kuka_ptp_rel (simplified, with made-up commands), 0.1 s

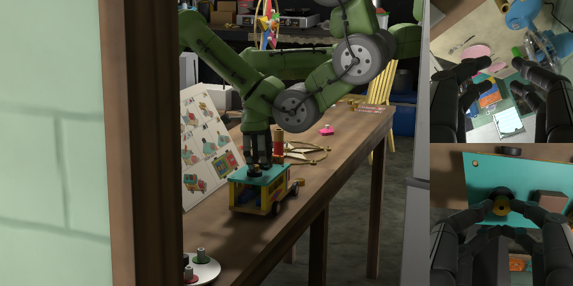R joints -43 -22 91 19 41 -115 149, 356 73 137, -11 -4 -99, 38 -92 -1, 17, tips 19 -16 146, 18 17 146, -18 5 141, -18 -5 142. L joints 16 -19 55 92 149 100 27, 574 340 322, 68 20 -71, 13 92 38, 25, tips 18 20 147, 18 -21 147, -18 -20 146, -18 20 147. Torso joints 829. Base. Camera -640 1465 677, 61 -74 -27, -77 -63 -1

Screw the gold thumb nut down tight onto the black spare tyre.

R: PTP_REL {A1 -0.09, A2 -0.10, A3 0.21, A4 -0.15, A5 -0.30, A6 0.57, A7 2.16}
R: GRIP(2.6)
L: GRIP(25.1)
